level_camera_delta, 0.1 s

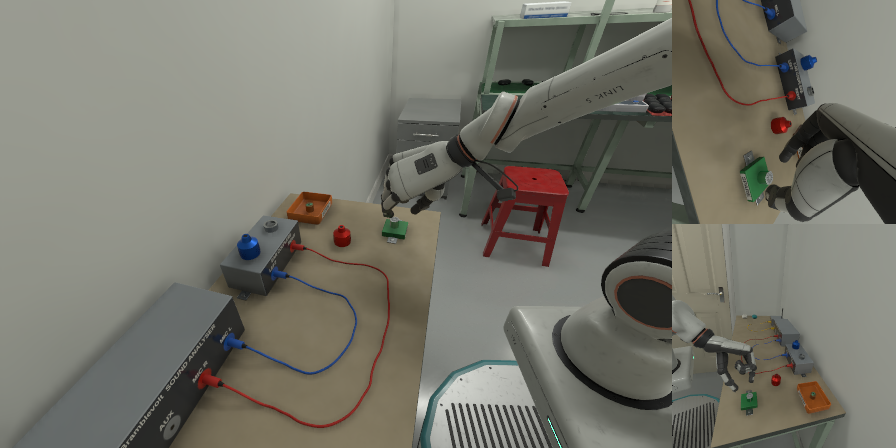R 136 434 631, -7 87 49, -99 0 -16, 23, tips 21 35 177, 22 98 178, 9 61 105, -14 57 94, -31 56 84. Base. Camera 521, -4 59 80, 100 6 0

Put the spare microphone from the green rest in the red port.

R497505503500500500498t500502500i500499500m500501500r500500500l501500500 B500500500
